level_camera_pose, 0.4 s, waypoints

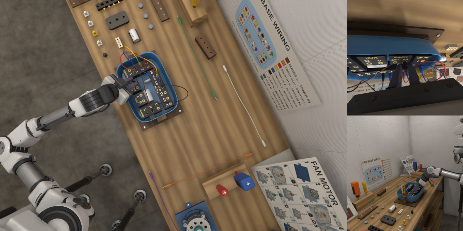R -167 1002 226, 47 76 45, -71 1 71, 17. Base. Camera 1943, 0 100 9, 100 0 0
R458751307547576545429501571017 B500500500

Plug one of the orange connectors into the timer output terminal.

R456744303
